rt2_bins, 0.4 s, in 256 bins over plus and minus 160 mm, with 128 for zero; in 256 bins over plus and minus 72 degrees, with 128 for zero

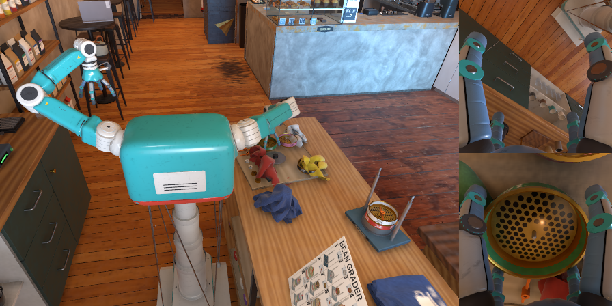R 506 -491 40, 0 0 -100, -92 39 0, 126, tips 0 -73 124, 73 0 123, 0 73 123, -73 0 123. L 333 374 462, 0 0 -100, 0 -100 0, 126, tips 0 73 123, 73 0 123, 0 -73 123, -73 0 123. Base. Camera -1000 -80 1073, 80 -10 -59, -11 -99 2

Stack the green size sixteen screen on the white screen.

0 128 128 128 128 128 128 26 128 138 128 118 128 128 128 119 128 138 128 128 128 128 128 128 128 128 0 128 128 128 128 128 128 128 128 128 128 128 128 128 128 128
